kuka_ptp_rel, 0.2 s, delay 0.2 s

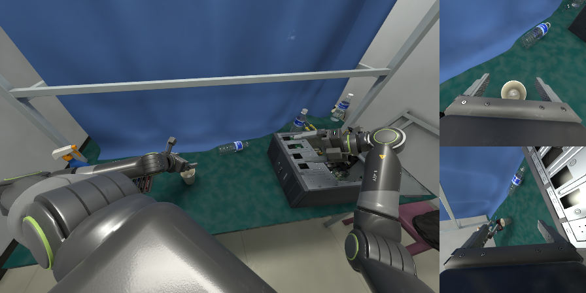R joints 52 1 72 -120 101 -156, 615 27 305, -5 80 -60, 18 -58 -79, 110. L joints -31 63 132 15 -50 -130, 377 447 165, 71 14 -69, 12 -99 -7, 100. Torso joints 745. Camera 119 51 708, 56 42 -71, 60 -80 0

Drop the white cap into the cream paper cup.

R: PTP_REL {A1 -0.03, A2 -0.01, A3 0.09, A4 -0.01, A5 0.03, A6 0.04}
R: GRIP(109.2)
L: PTP_REL {A1 0.16, A2 2.08, A3 0.25, A4 0.52, A5 0.11, A6 1.75}
L: GRIP(109.7)
